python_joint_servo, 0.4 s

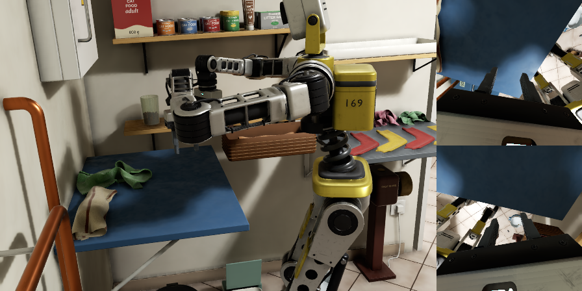R joints 81 43 -74 111 87 -101 17, 410 -162 172, 0 0 -100, 75 -66 0, 48. L joints 82 34 -76 107 86 -101 13, 413 112 167, 0 0 -100, -85 -52 0, 50. Torso joints 441. Base. Camera 12 1313 588, 23 -92 -31, -97 -23 -5
right.servo_j([1.413, 0.755, -1.290, 1.929, 1.526, -1.771, 0.299])
right.gripper.move(0.048)
left.servo_j([1.426, 0.597, -1.325, 1.867, 1.503, -1.767, 0.224])
left.gripper.move(0.050)
torso.move(0.441)
base.move(0.000, 0.000, 0.000)

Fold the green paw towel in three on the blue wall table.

right.servo_j([1.414, 0.753, -1.291, 1.928, 1.525, -1.771, 0.300])
left.servo_j([1.426, 0.599, -1.324, 1.867, 1.504, -1.767, 0.222])
base.move(0.021, 0.003, 0.220)
